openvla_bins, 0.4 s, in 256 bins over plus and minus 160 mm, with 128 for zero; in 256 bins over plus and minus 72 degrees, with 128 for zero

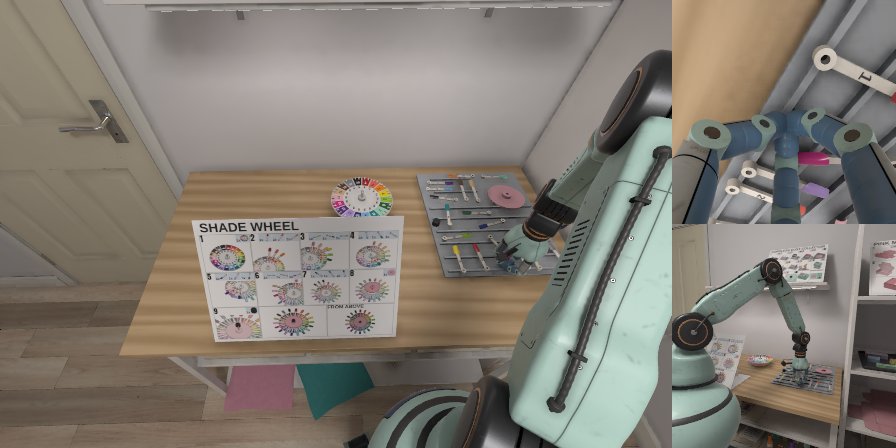R 454 111 826, 1 62 78, -3 -78 62, 0, tips 0 -5 144, 5 5 146, -5 5 146. Base. Camera 741, 0 -62 -78

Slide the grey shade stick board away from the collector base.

128 133 125 128 128 128 60 128 128 128 128 128 128 128 129 129 128 128 128
